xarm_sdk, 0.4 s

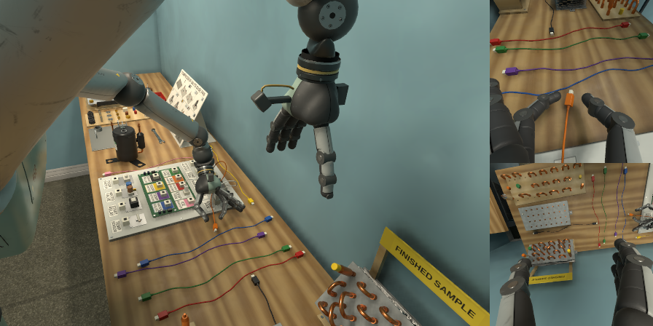R 541 -147 522, 0 0 -100, 0 100 0, 126, tips 0 -75 145, 23 74 147, 0 74 147, -23 74 147. L 520 286 51, -7 -77 -63, -99 14 -6, 32, tips 0 26 145, 23 -103 129, 0 -24 147, -23 -101 130. Base. Camera 262 -538 807, 34 78 -53, 92 -38 5
right.set_servo_cartesian([540.8, -147.0, 521.6, -179.9, -0.1, 179.9])
right.set_gripper_position(850)
right.move_thumb(0.0, -75.3, 145.1)
right.move_index(23.0, 73.6, 146.7)
right.move_middle(0.0, 73.6, 146.7)
right.move_ring(-23.0, 73.6, 146.7)
left.set_servo_cartesian([520.2, 285.9, 51.3, -174.6, -50.8, -102.1])
left.set_gripper_position(215)
left.move_thumb(0.0, 25.6, 144.9)
left.move_index(23.0, -103.0, 128.7)
left.move_middle(0.0, -24.1, 147.0)
left.move_ring(-23.0, -101.3, 130.4)
base.move(0.0, 0.0, 0.0)

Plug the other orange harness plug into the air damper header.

right.set_servo_cartesian([539.8, -146.3, 522.1, -179.9, -0.1, 179.9])
left.set_servo_cartesian([524.9, 283.7, 30.8, -174.5, -46.4, -104.8])
left.set_gripper_position(213)
left.move_thumb(0.0, 25.6, 145.2)
left.move_index(23.0, -103.2, 129.0)
left.move_middle(0.0, -23.9, 147.1)
left.move_ring(-23.0, -103.1, 128.3)
base.move(-0.1, 0.0, 0.0)
